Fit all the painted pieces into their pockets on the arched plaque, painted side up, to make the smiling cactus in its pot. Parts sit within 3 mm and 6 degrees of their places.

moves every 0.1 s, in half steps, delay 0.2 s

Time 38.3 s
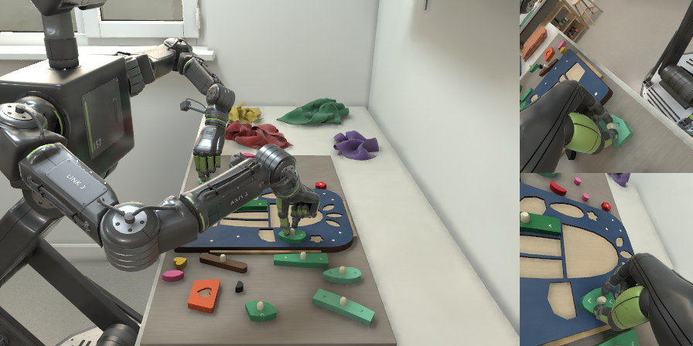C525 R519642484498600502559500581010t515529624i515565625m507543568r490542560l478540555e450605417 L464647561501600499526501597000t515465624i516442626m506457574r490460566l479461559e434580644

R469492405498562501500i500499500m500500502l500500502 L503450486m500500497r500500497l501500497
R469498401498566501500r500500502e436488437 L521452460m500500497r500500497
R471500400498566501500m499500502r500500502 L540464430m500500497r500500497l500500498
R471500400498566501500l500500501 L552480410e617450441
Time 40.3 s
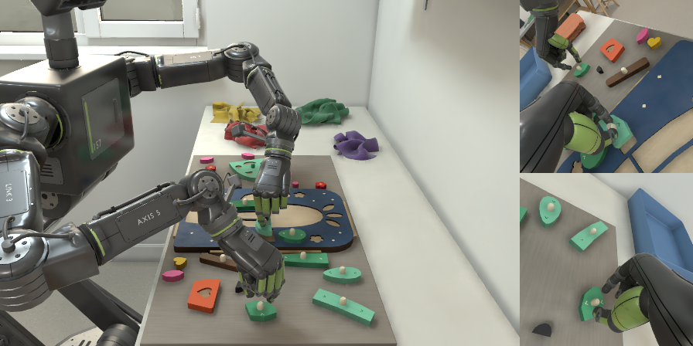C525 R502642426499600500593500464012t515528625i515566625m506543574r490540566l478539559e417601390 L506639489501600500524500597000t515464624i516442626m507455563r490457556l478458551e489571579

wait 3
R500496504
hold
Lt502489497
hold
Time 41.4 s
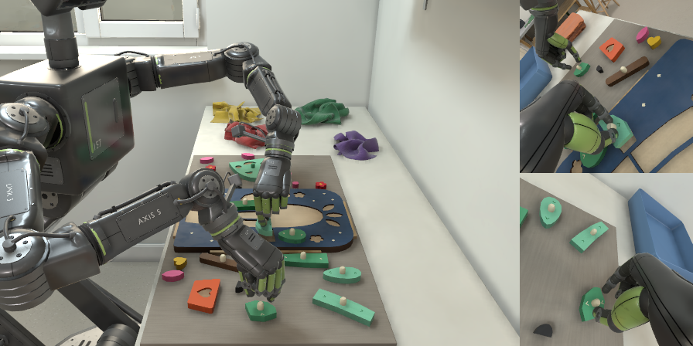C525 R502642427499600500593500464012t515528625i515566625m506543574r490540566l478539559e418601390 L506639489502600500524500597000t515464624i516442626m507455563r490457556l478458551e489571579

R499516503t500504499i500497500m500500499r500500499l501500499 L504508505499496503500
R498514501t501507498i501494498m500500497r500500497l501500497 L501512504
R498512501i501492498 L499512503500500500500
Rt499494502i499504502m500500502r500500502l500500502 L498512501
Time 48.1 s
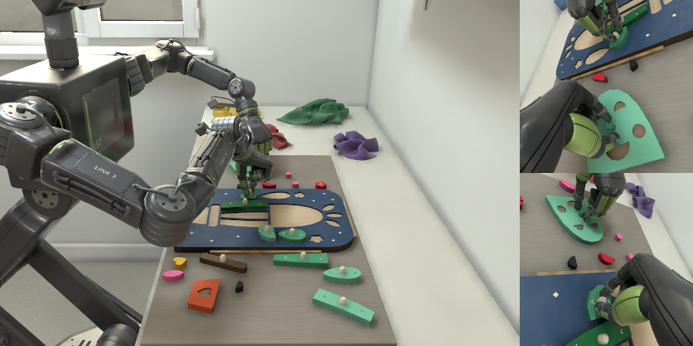C525 R495644533496600503560500580000t515535625i516558626m507544566r490542560l478540554e460610441 L496647583501600500455501589008t515470624i515437625m506456574r490460566l479461560e427582646

R497500499t500499500i500501500 L499500496t500495500i500504500
Rt500497500i500503500 Lt500494500i501506500
R497498499t500495500i499505500 L499500498t500495500
R497490499t500485499i499517499m500500502r500500502l500500502 Lt500498499i500502499
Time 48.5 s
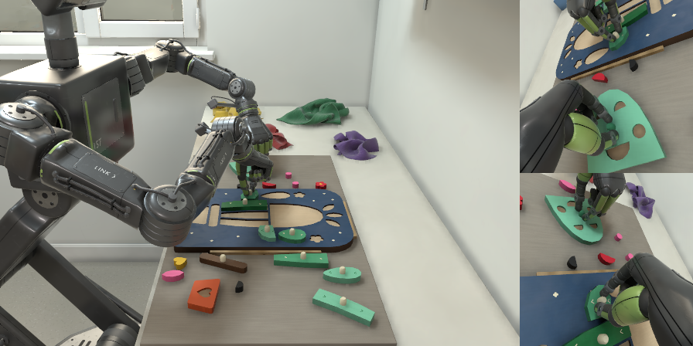C525 R495644533497600503560500580001t515534625i516558626m507544567r490542560l478540554e460610441 L496647583501600500455501589003t515466625i516440626m506456574r490460566l479461560e428582646

R498480494500502500500t500477499i499530497m500498504r500500503l500500503e505486496 Lt500493497i501506497m500500499r500500499l500499499
R493474469500510500500i500521499m500498504r499500503e498484473 Lt501487495i502511495m500500497r500500497l501500497
R486476435500520500500t500490500i500508500m500501505 L497498499t501484495i502514495l501500497
R479484403500528500500r500500502l500500502 L497490499t501486495m500500497r500500497l501500497
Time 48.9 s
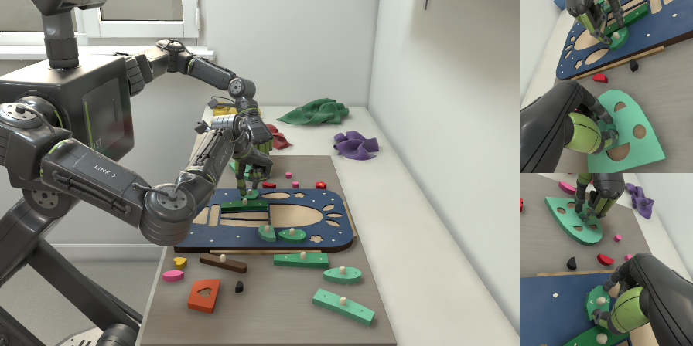C525 R495641532496600503561500579031t515516624i515582625m507542570r490542562l478540556e460608438 L496647583501600500454501589001t516465624i516442625m506456574r490460565l479461559e428581646

R473494382498534501500 L497478497m500500497r500500497l501500497
R473498376498538501500r500500502 L499460492502498499500t501491497i502509497m500500497r500500497
R471498376498540501500r500499501l501499501 L504448482502492499500t500495498i501506498m500500497r500500497l500500498
R471498376498538501500r500499501 L518452452500474500500t500494498m500500497r500499498l500499498
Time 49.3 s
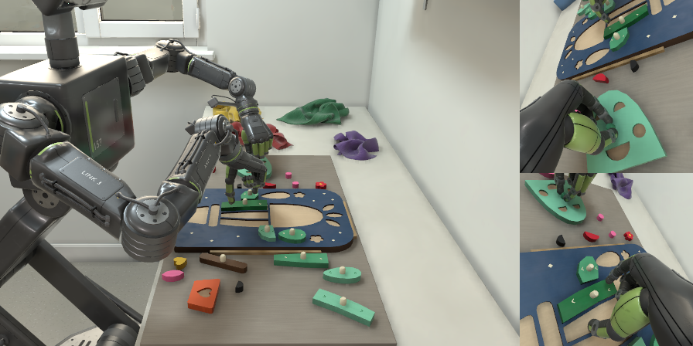C525 R491639510497600503578500563039t515510625i515584625m507544574r490542564l478540558e450609419 L496644582501600500454500589000t515464624i516442625m506456570r490460561l479461555e427581646

R473500378498536501500r500499501e426486417 L530464420500458500500t501491497i501508497m500500497r500499498
R477500387496534501500e431480430 L533482406502452499500t501489497i501509497m500500497l500499499
R478500397496532500500e430484439 L533492406500452500500t501488496i501510496m500500497r499499498l500499499
R478500401497530499500e426482445 L533498406497452499500t501486496i502512496l500499499e603478449
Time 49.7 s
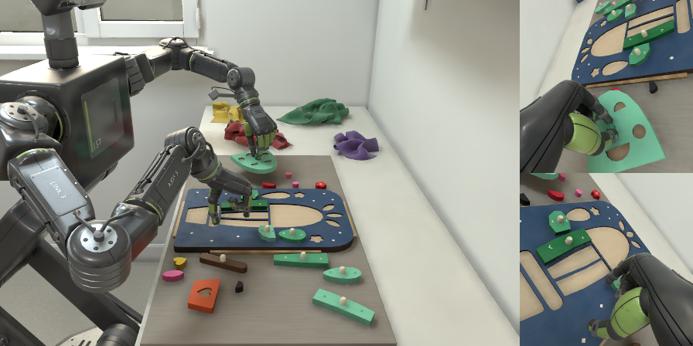C525 R485639483498600503592501538039t515510625i515584625m507544574r490540566l479539559e434606401 L501636570501600501436500577001t515465624i516443625m506456566r491460558l479460553e439577642

R476498396498532501500e418476445 L535498399499448498500i502513495m500499498r500499499l500499499e613496432
R474498390498534501500e410468448 L536496390499444498500r500499499l500499499
R474502384497536499500 L540496385497440499500t502486495
R474510390497534499500 L542496384497440499500r500499499
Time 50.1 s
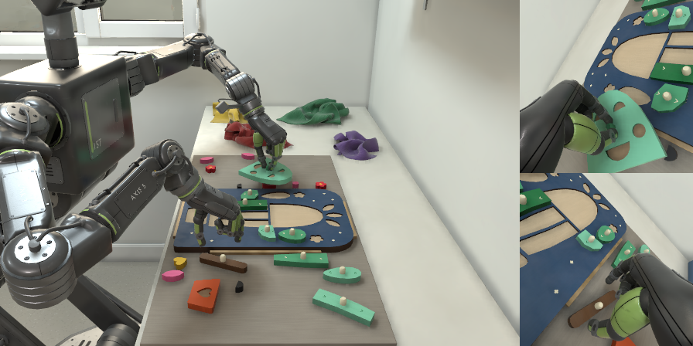C525 R481639464498600501598501518039t515510625i515584625m507544574r490540566l479539559e421603392 L508636552500600501415500553000t515464624i516442625m506455563r490459557l478459552e457575633

R479520416499526498500 L539496383499440498500
R487526447500516500500 L536498390499442498500
R495522474498508501500 L528508410500454500500
R498514494 L522514438500468500500e528510404
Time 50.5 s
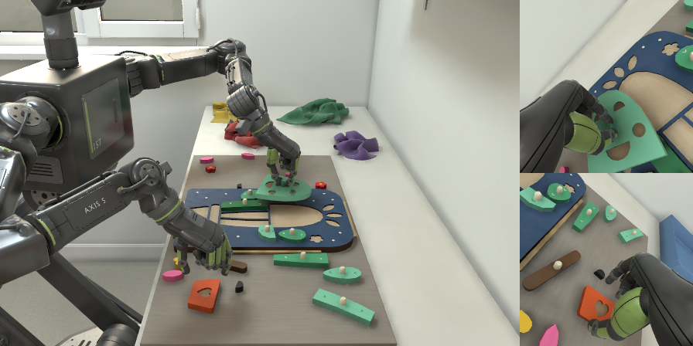C525 R475641441500600501600500494039t515510625i515584625m507544574r490540566l479539559e401596384 L518635526500600500401500512000t516464624i516442625m506455563r490458556l478458551e481574604

L510514471499482498500e513506448
L502510495e504506482
Le500504496
hold
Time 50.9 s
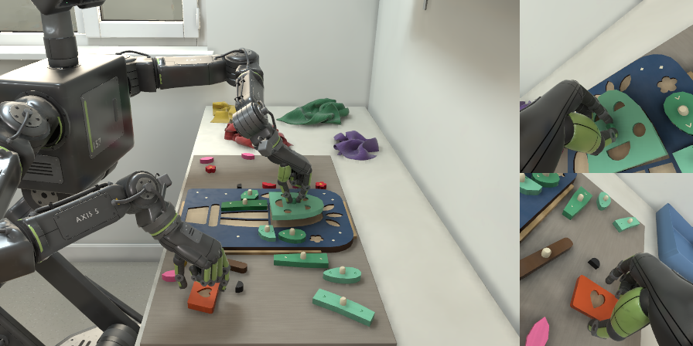C525 R475645437499600500600501490039t515510625i515584625m507544574r490540566l479539559e398595383 L523639512501600501401501485000t516464624i516442625m506455563r490458556l478458551e489577582

L498496501
hold
hold
hold
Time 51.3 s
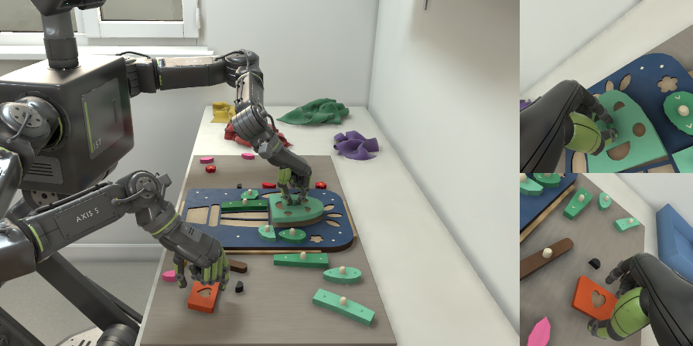C525 R475645437499600500600501490039t515510625i515584625m507544574r490540566l479539559e398596383 L523639512501600500401501485000t516464624i516442625m506455563r490458556l478458551e489577582

R498498505 L500498504
R498498507 L500498506
hold
hold
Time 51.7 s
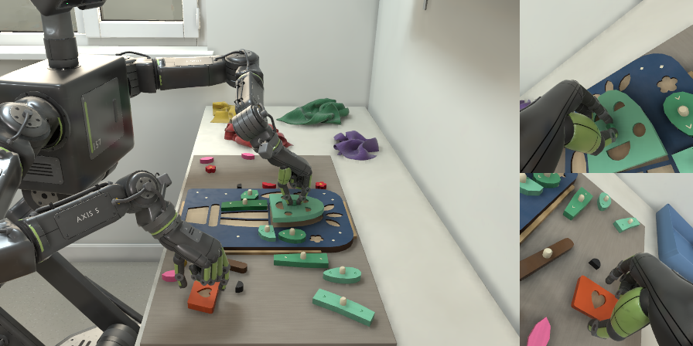C525 R475645438499600500600501490039t515510625i515584625m507544574r490540566l479539559e398596383 L523639512501600500401501485000t516464624i516442625m506455563r490458556l478458551e489577583

hold
R500502500 L497496503500504500500
R500508500499500498500 L494498502497508499500
R498514501 L497502503497508499500
R498514501 L497508503499506498500
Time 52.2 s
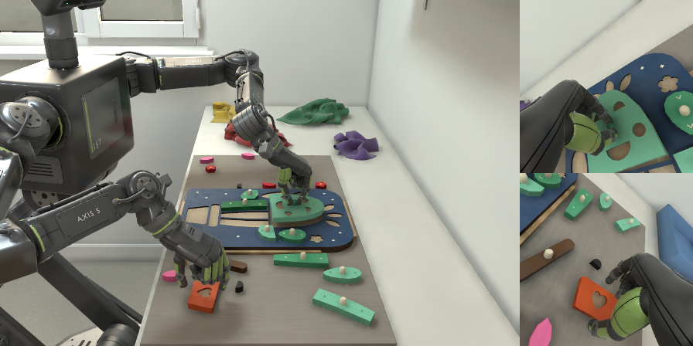C525 R475646438499600500600501490039t515510625i515584625m507544574r490540566l479539559e399596384 L523639512501600500401501487000t516464624i516442625m506455563r490458556l478458551e488577583

R499512503 L499510503
R499508503 L498510501
R499504503 L498508501
L498506501
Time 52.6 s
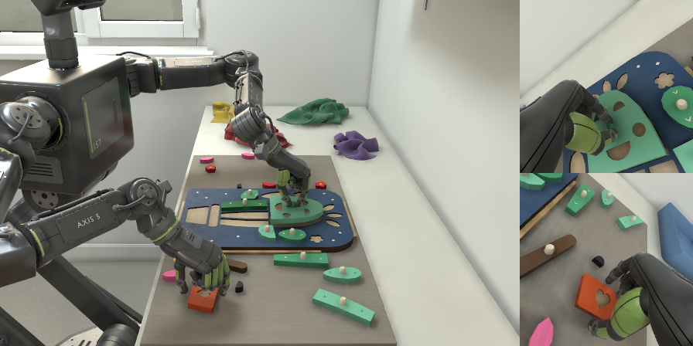C525 R475649438500600500600500490039t515510625i515584625m507544574r490540566l479539559e398597384 L523641512502600500400502491000t516464624i516442625m506455563r490458556l478458551e488578585

L499504503
L499502503
L499500503
hold
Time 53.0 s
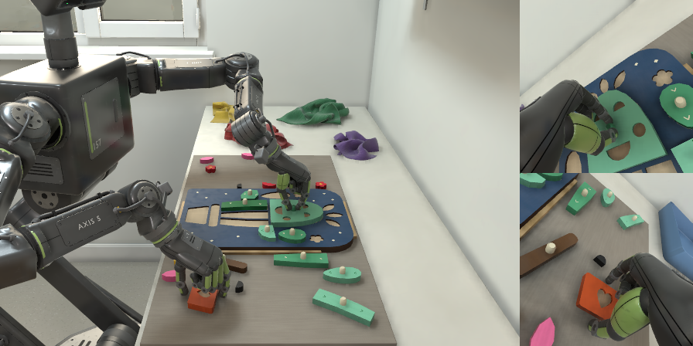C525 R475650438500600500600500490039t515510625i515584625m507544574r490540566l479539559e398597384 L523643512502600500400502491000t516464624i516442625m506455563r490458556l478458551e488579584

hold
R498498501t500504500i500495500 L499500503t501490497i502510497
Lt500497499i500504499
Rt500504500i500495500 Lt500501500i500499500
Rt500503500i500495500 Lt500503500i499497500
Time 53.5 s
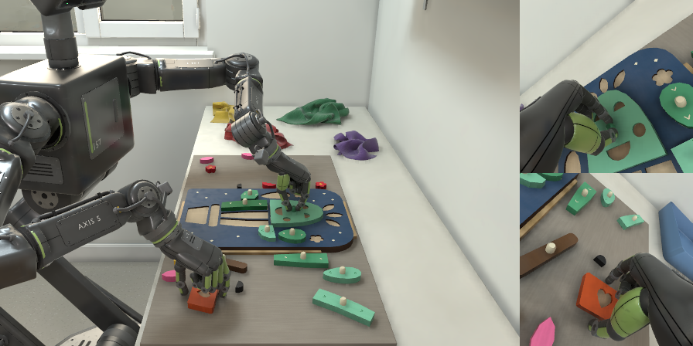C525 R475650438500600500600500490038t515511625i515583625m507544574r490540566l479539559e398597384 L523644512502600500400502491000t516464624i516442625m506455563r490458556l478458551e488579584

Rt500503500i500495500 L499492503t500505500i499495500
Rt500504500i500499500 L498482505t500508500i499492500m500502503r500500503l501502502
Rt501503500i501497500 L500474523500508500500i500494500m500501503r500501504l500501503
R496496501t501508499i501491499m500500498r500500498l500500498 L503472548500518500500i500497500m500501507r500502507l500502506e483478562
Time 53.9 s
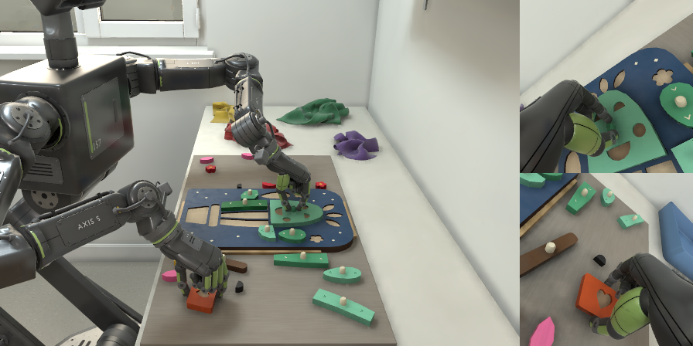C525 R475650438500600500600500490031t515514625i515577625m507544574r490540566l479539559e398597384 L523643512502600500400502491005t515467624i515439625m506455563r490458556l478458551e488579585

R497488503t501513498i502485498m500500497r500500497 L506480579500530500500t500501500e466480598
R500476504t500513498m500500497r500500497l501500497 L506492602501538502500r500500504l500500503e450490617
R502458510t500516497i501484497m500500497r500500497 L508498612501542502500m500500502r500500502l500500502e435498623
R506446521m500500497r500500497l501501498 L509500610500542500500m500500502r500500502e426498611
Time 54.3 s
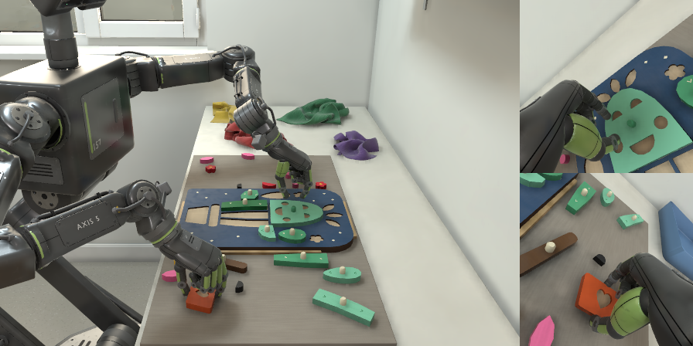C525 R475649438500600500600500490029t515516625i515576625m507544572r490540564l479539558e398597384 L524639522502600500400502504013t515473624i515433625m506457569r490460563l478461557e484575597

R515454556500498500500t501515498m500500497r500500497l500500498e568518517 L508504608500542500500m500500502
R522468592500496500500m500500497r500500497l500500498e608534537 L507508600501540502500m500500502l501500501
R521482614500494500500e624542556 L510516577502530499500m500500502
R512498624m500500497r500501497l500501498e626550574 L504530550502518499500m500500502
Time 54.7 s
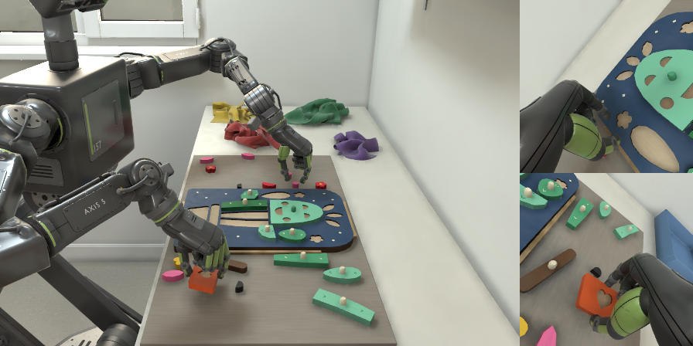C525 R476640444500600500600500491029t515516624i514576625m507544568r490540560l479540555e405598385 L525639546501600500406501535013t515473624i515433626m506457572r490460565l478461559e469575622

R500496626500496500500e620542587 L500522523500510500500
R485496625500494500500e609536598 L498514507
R470496625499494498500m500501498r500501499l500501499e598530607
R460498622500494500500e593498606
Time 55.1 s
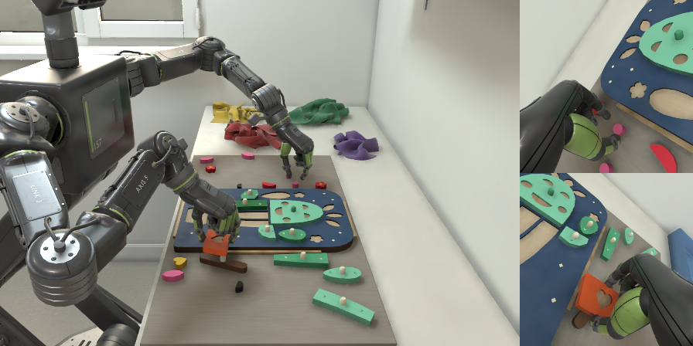C525 R480638470499600500600501494029t515516624i514576625m507544565r490541557l478541552e432607400 L527644558501600500413501549013t515473624i515433626m507457574r490460566l479461559e461576629

R450500617502494499500e589464606 L497496499
R445504608502496499500r499501499e582446604
R452514582500496500500e559450589 L497498499
R463524555e537464563
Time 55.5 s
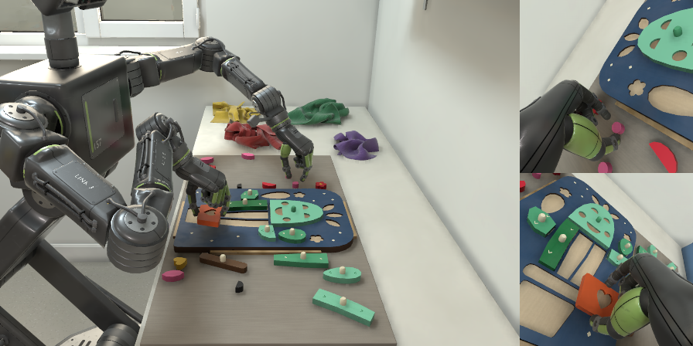C525 R472638498500600500600500499029t515516624i514576625m507545563r490542556l478542551e453607424 L527645559501600500413501550013t515473624i515433626m507457574r490460566l479461559e461576629

R478522526e518478532
R489514506e507486508
R497506499e502492499
hold
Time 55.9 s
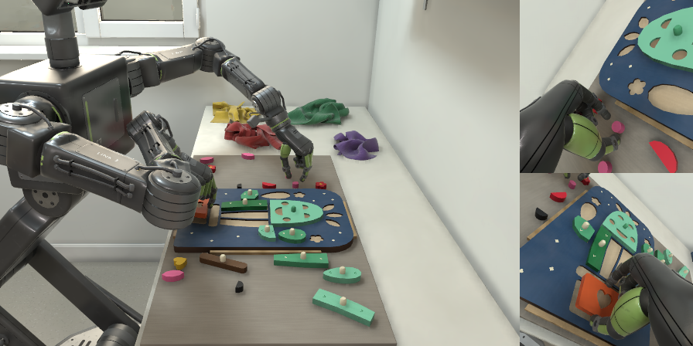C525 R464643511500600500600500500029t515516624i514576625m507545563r490542556l478542551e463598438 L527645559501600500413501550013t515473624i515433626m507457574r490460566l479461559e462577629

hold
hold
hold
hold
R497498497 L499496496
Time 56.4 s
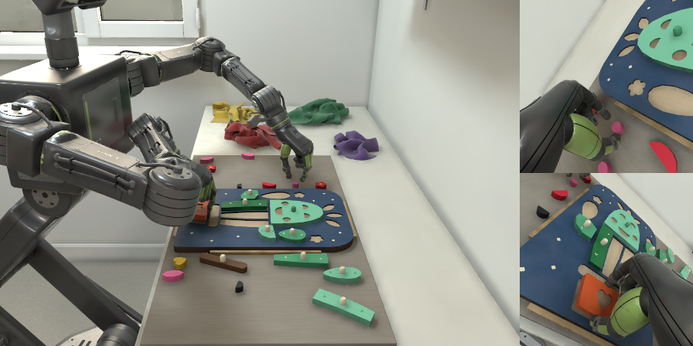C525 R464643511500600500600500500029t515516624i514576625m507545563r490542556l478542551e463598438 L527645559501600500413501550013t515473624i515433626m507457574r490460566l479461559e462576629

R498498494 L498496494
hold
hold
R497498499
hold
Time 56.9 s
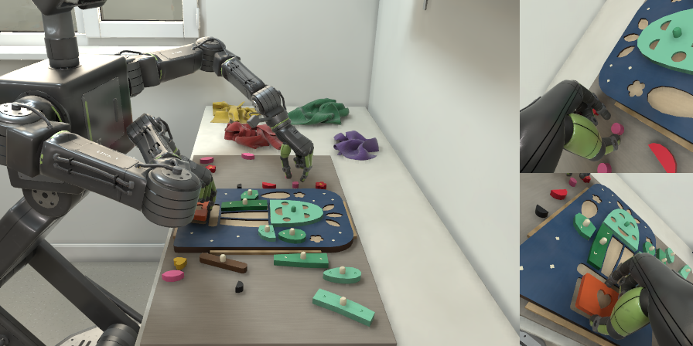C525 R464644511500600500600500500029t515516624i514576625m507545563r490542556l478542551e463598438 L527645558501600500413501550013t515473624i515433626m507457574r490460566l479461559e462576629

R496500500 L497500499
R496504501502498499500 L497504499
R496506501 L497510497
R496504501 L497514497
R498504501 L497514499
R497506499 L497510499
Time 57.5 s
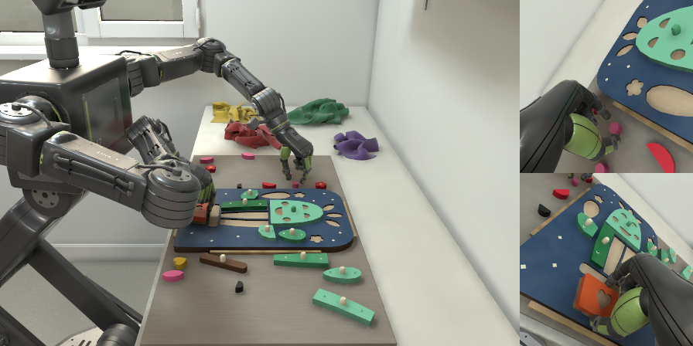C525 R464645511500600500600500501029t515516624i514576625m507545563r490542556l478542551e462599438 L526647558501600500413501550013t515473624i515433626m507457574r490460566l479461559e462577628

R497506499 L497506499
R497504499
R497504499
hold
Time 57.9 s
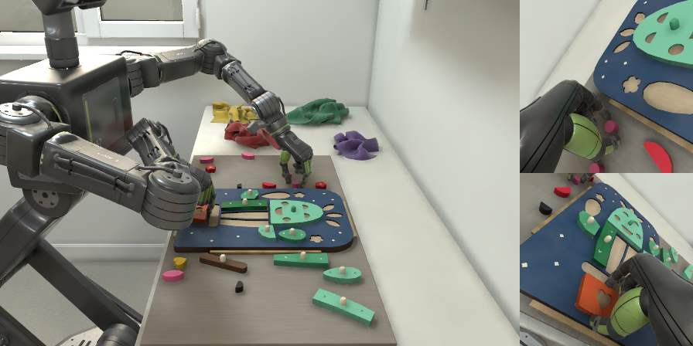C525 R464646511500600501600500501029t515516624i514576625m507545563r490542556l478542551e462600438 L526649558501600500413501550013t515473624i515433626m507457574r490460566l479461559e462578628

hold
R499502498500498500500t500508499i502491499 L499498498t500495500i500505500
Rt500501500i500499500 L501498497
Rt500498500i500502500 Li500506500
Rt500496500i500504500 Lt500496500i501506500
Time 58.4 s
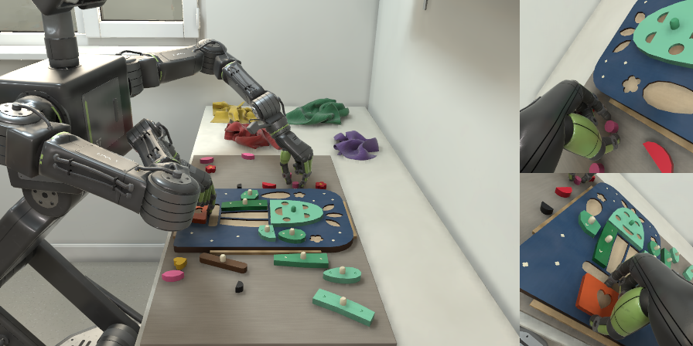C525 R464646511500600501600500502030t515515624i515576625m507545563r490542556l478542551e462600437 L526649558501600500413501550009t515471624i515436626m507457574r490460566l479461559e463578628

R497494497t500492500i500508500m500499502r500499502l500500501 Lt500498500i501504500
R498484494500502500500t500492500m500499506r500499504 Lt500496499i501504499
R506468487500508500500t500496500i500504500l501498505e509458496 Lt500492498i501508497m500500497r500500497l500500497
R515458473499518498500t501500500m500500506r500499506l501499503e514426491 L497496499t501491497i501508497
